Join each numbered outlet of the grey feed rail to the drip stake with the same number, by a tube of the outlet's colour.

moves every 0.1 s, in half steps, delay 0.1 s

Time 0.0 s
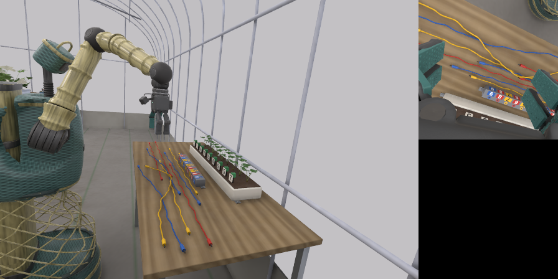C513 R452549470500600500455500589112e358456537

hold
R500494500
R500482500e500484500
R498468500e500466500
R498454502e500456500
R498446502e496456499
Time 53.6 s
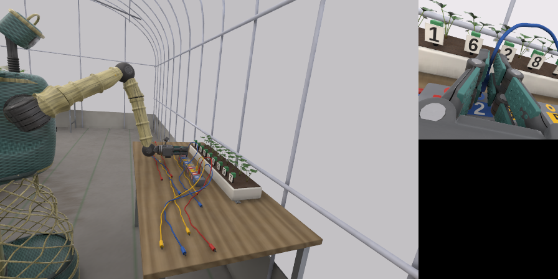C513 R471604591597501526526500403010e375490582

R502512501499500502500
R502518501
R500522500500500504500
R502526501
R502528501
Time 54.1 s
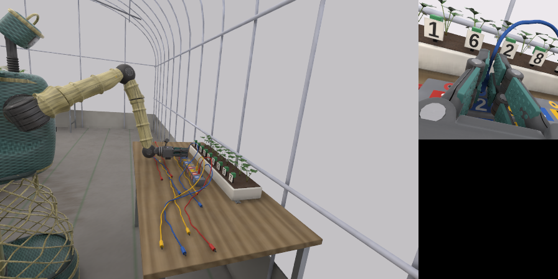C513 R472606591597501525525500403010e376492582

R502530501497500505500
R502526501
hold
hold
hold
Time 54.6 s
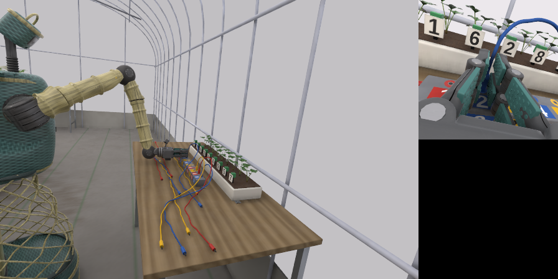C513 R472607592597501525525500403010e376493583

R500514500500500504500
R500506500499500502500e505496494
R500498500500500500500e503494495
R498494499
R498492499501500498500
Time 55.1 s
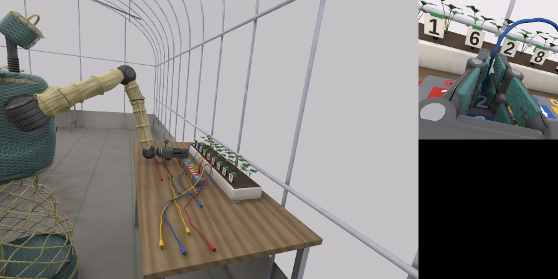C513 R472607592597501525525500403010e376493582

hold
hold
R498492499501500498514
hold
hold
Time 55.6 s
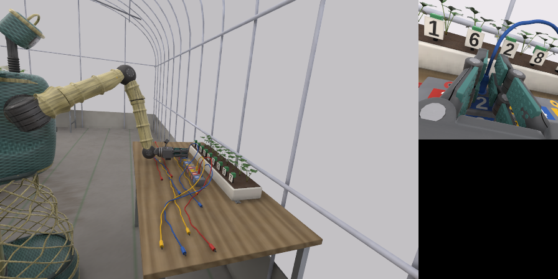C513 R472605591597500525525500403024e376492582

hold
R497502501
R478496495
R456488489501500503500
R446476486506508510503
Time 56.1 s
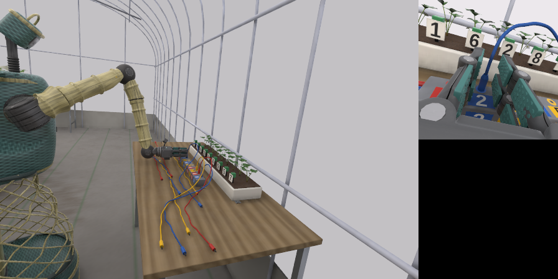C513 R467605590597501525525500403024e373490583

R446464486511516519505
R454460490512520524500e471410456
R462460495515522528503
R470466507517522529500
R472472520515522528500
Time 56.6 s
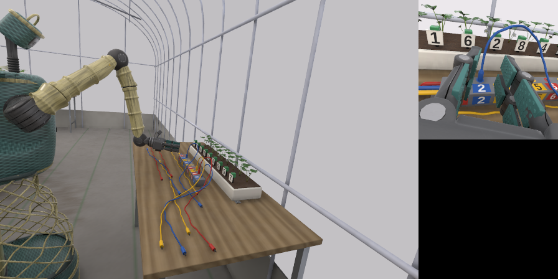C513 R456595589598519510507516401031e366469572

R475478537515522528500
R478484552516522530505
R481488560516522530500e491466473
R484492563515522528500e500478478
R485494566515522528500e509486478
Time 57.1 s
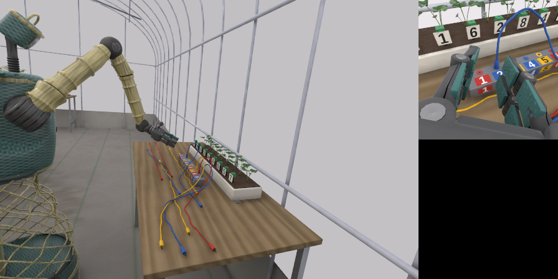C513 R450591602590543494481528406036e362459565

R485498566516522530505e520492474
R484496563517522529500e531496473
R485496562517520529500e541502472
R486496563517520529500e548510471
R486496563515522528505e552518472
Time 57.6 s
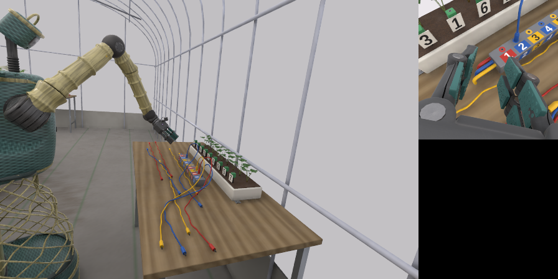C513 R446590619573567486454532417041e370459558

R485496562515522528500e554524478
R484496563517522529500e554528482
R484498563517522529500e552534486
R486502563515520528505e551540492
R485510560515520528500
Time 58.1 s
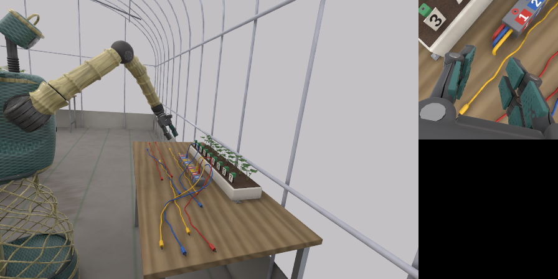C513 R441590636550585484431528433051e384467555

R487514556517522529500
R488520550518522527500
R489526544516522526505
R489534539515522528500
R491538536517522529500
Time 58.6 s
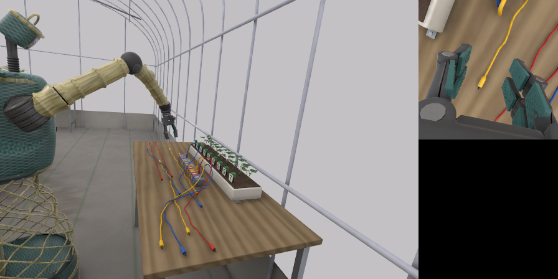C513 R438595650523597489413515453056e395480555

R493546532518520527503
R494548526516520526504
R493542519512518522500e539554489
R496532512510512516500e530540488
R497518505e515520492
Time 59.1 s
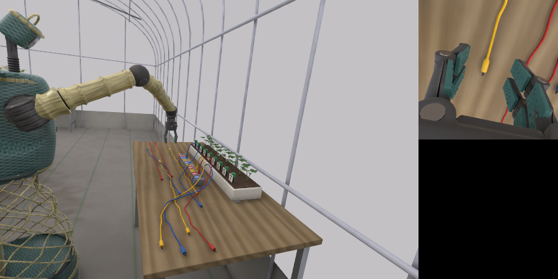C513 R436606656501600499405500469060e405494553

hold
hold
hold
R504522497500498500460
R504546497500496500500
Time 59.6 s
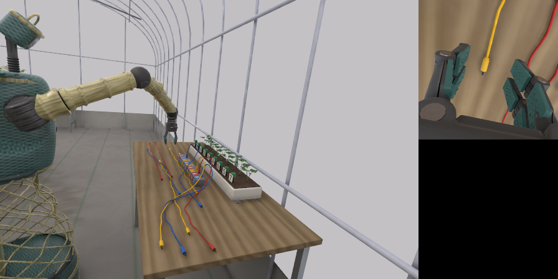C513 R436608656500600500405500469060e406496553

R504560497500494500500
R503558499
R499542497500498500500
R498524499
hold
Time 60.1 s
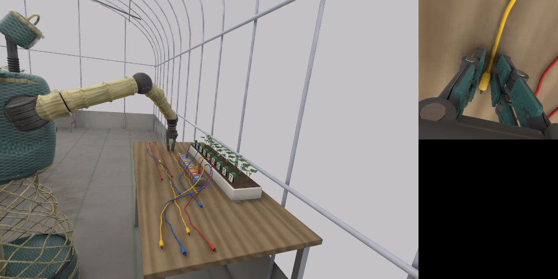C513 R437621656500600500406500466020e408503556

hold
R500504500500500500480
hold
hold
hold
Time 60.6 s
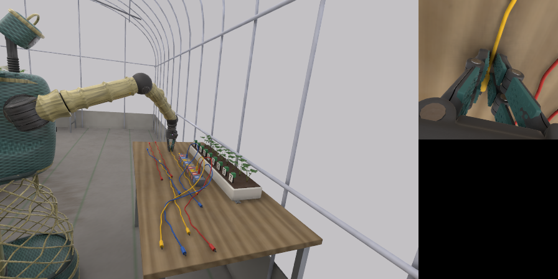C513 R437621656500600500406500466010e408503556

hold
hold
R500486496497496496500
R503466490496492491500
R504442484491486482500e476448499
R507430477486482475500e464436504
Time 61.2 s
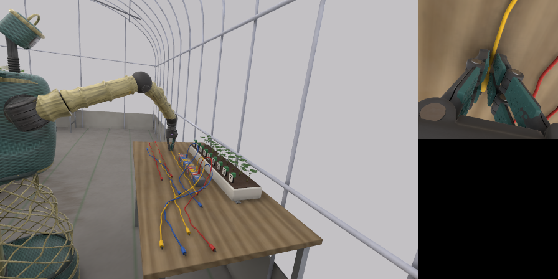C513 R438617654505600498407504462010e405496555

R508432475483480471500e454432511
R509442473481480470500e451436513
R509452469481480470500
R512458463483480471500
R515464456483478471500
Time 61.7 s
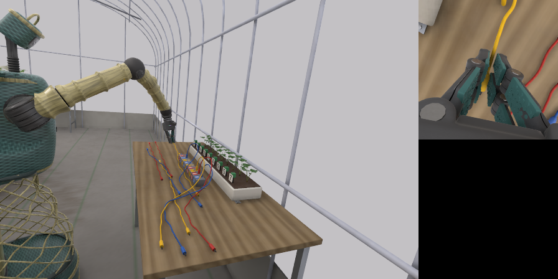C513 R440601647531594487419519444010e393479557

R517468448483478471500
R519474440483480471500
R521476432481480470500e453452501
R523482424481480470500
R525488419483480471500
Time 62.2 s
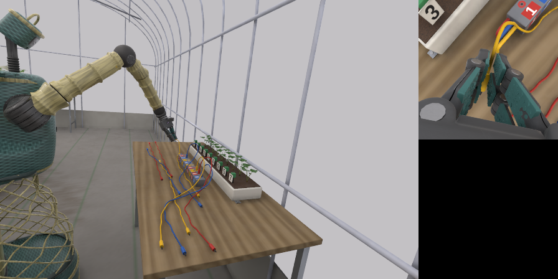C513 R445594631558580483439528426010e380466557

R524492418483480471500e448464510
R523494420483480471500
R524496422483480471500
R524496427483480471500e452490528
R523496429483480471500e461498528
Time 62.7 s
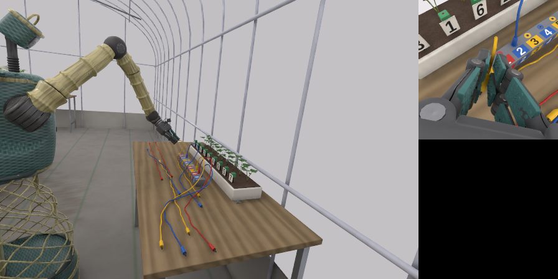C513 R452592609579559486463529412010e366459562

R522498426483480471500e471506526
R522498426483480471500e484510523
R523496429483480471500e496516521
R526498435483480471500e510524521
R530504441484478470500e520536523
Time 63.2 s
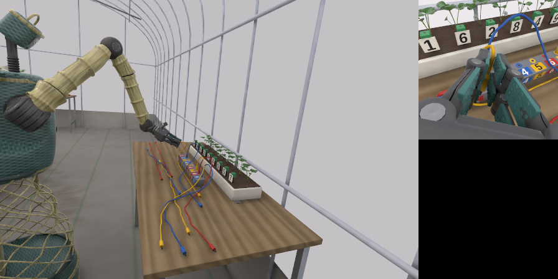C513 R459591590594535496487522403010e363462567

R534510454484478470500e528550530
R540516469484480470500e535564533
R547524483483480471500
R552530495483480471500
R544526502488484476500
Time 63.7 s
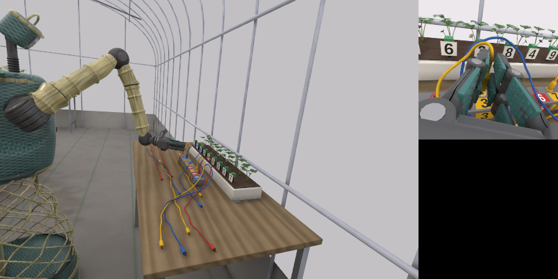C513 R469595581599510512511507401010e372479576

R530520506492488485500
R516510504496494491500
hold
hold
hold
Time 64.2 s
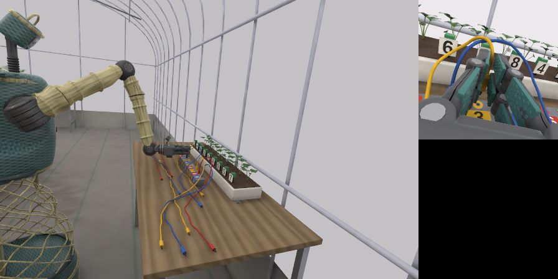C513 R475599582598500519519500402010e376487579

hold
hold
R499498502
hold
hold
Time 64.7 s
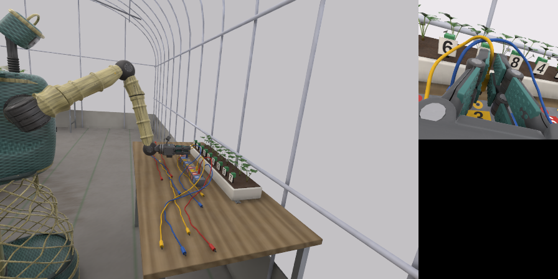C513 R475599582598500519519500402010e375486579

hold
R497510496
R496522496499500502500
R497524496
R500518500
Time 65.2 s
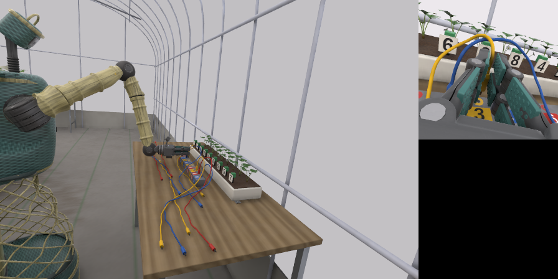C513 R475602581598501519519500402010e377489580

R503512499
R504510500
R502512501499500502500
R500518500
R500522500500500504500
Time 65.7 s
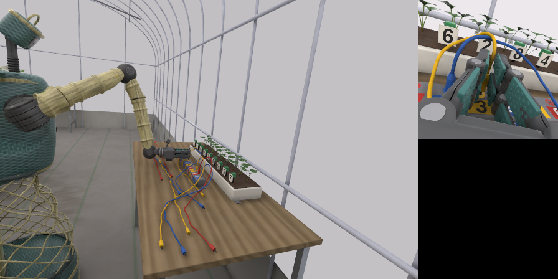C513 R475605581598501519519500402010e378492580

R500528500
R502528501
R502532501497500505500e513512497
R502532501
R502530501498500508500
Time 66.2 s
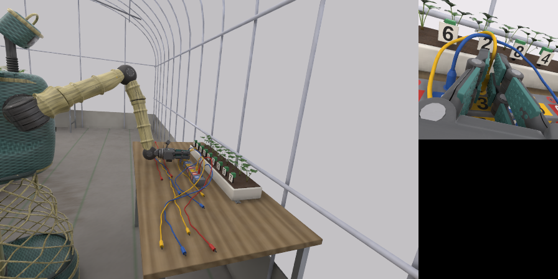C513 R475607581598501519519500402010e379494580

hold
hold
hold
R500514500500500504500
R500504500499500502500
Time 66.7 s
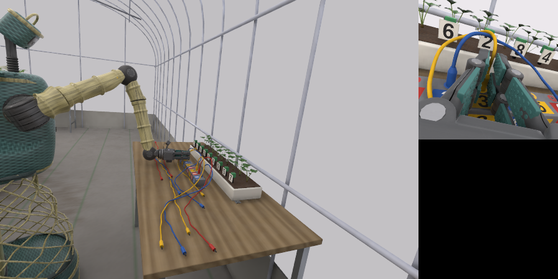C513 R475607581598501519519500402010e379493580

R500498500500500500500
R498492499
R498490499501500498500
hold
hold
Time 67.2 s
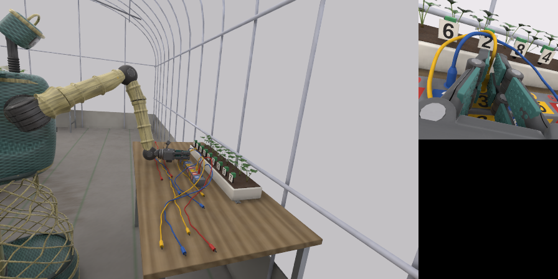C513 R475607581598501519519500402010e379493580

R497490501501500498514
hold
hold
hold
R498504499
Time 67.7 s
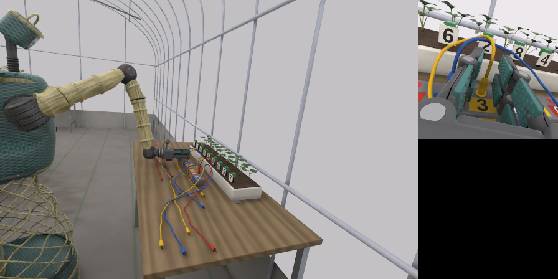C513 R475605581598501519519501402024e378492580

R478496495
R455486491
R440472490504508509503
R438458489512516522505e461410467
R445454494515520528500e463394450
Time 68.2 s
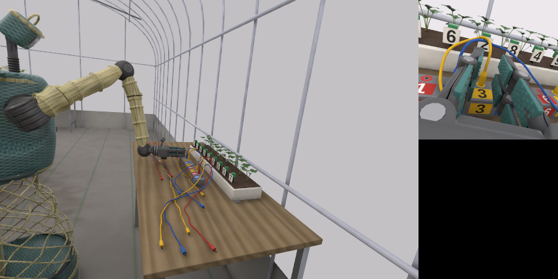C513 R464600579599507513513505401029e371481578

R450456502516520530503
R451466518516522530500
R447474534516522530503
R442484549516522530500
R442490558516520530503
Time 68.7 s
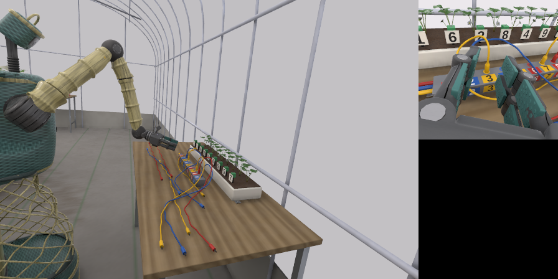C513 R450592585595532497490520403034e360460568

R443494561515520532500e474460471
R444494562517522533503e488464467
R445496560518522531500e497472467
R444496562516520530503e508478466
R444496562516520530500e523484463
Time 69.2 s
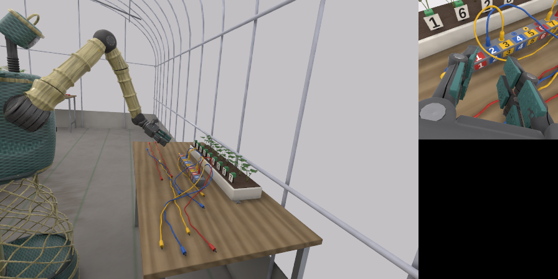C513 R434591601580558487465528410042e356452560

R445494560518520531503e535488462
R445496560518520531500e544496462
R445496560516522530503e549504464
R445496560515522532500
R444496562516520530503
